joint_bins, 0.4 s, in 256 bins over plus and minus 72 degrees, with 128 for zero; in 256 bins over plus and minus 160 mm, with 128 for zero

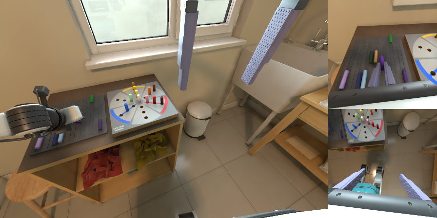R joints 148 35 -108 102 -42 98 -117, 342 -147 324, 0 0 -100, 0 -100 0, 128. L joints 95 62 -109 122 -140 71 -86, 538 312 48, 65 19 -74, 33 -94 5, 13. Torso joints 261. Base. Camera 150 -12 452, 70 -10 -71, -15 -99 0

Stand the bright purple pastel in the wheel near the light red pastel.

128 128 128 127 128 129 128 255 137 107 154 100 193 137 164 19 126 128 128 128
